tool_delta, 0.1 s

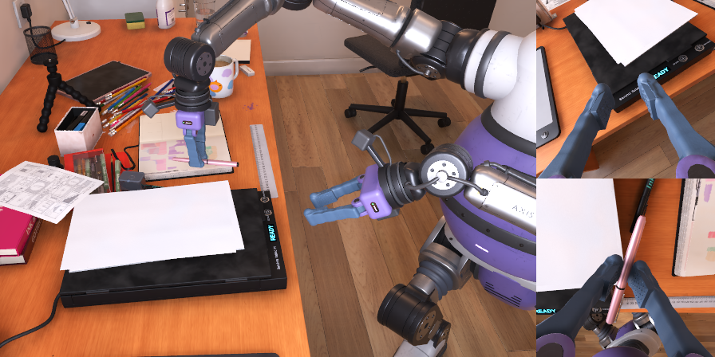R -139 590 906, 0 100 1, 17 0 99, 9. L 81 541 683, -83 51 23, 27 0 96, 28. Camera 694, 0 58 82, 100 0 0

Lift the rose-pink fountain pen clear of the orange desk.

R473459495500499503497 L500500500
